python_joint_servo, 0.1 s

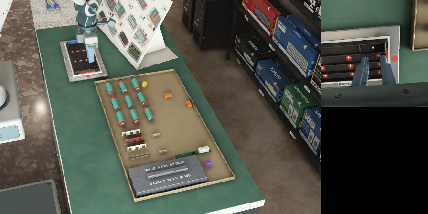R joints -23 28 3 119 -2 32 27, 452 186 67, 1 1 -100, -1 -100 -1, 20. Torso joints 548. Base. Camera 219 -1300 1105, 25 71 -65, 95 -30 4
arm.servo_j([-0.404, 0.487, 0.044, 2.084, -0.031, 0.561, 0.479])
arm.gripper.move(0.020)
torso.move(0.548)
base.move(0.000, 0.000, 0.000)

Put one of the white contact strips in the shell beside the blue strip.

arm.servo_j([-0.282, 0.467, 0.042, 2.124, -0.032, 0.544, 0.357])
